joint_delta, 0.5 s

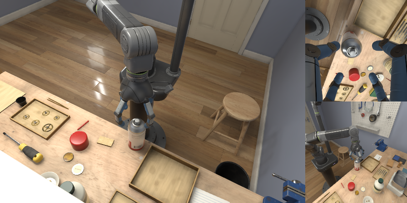R joints 31 40 89 82 136 -88 -106, 483 216 1077, 13 6 -99, 93 -35 10, 92, tips 0 -53 147, 54 0 146, 0 54 146, -54 0 146. Camera 834 406 1599, -62 -24 -75, -45 89 8

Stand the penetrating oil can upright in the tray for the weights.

R518530477610466597540486t500509499i490500499m500490499r510500499
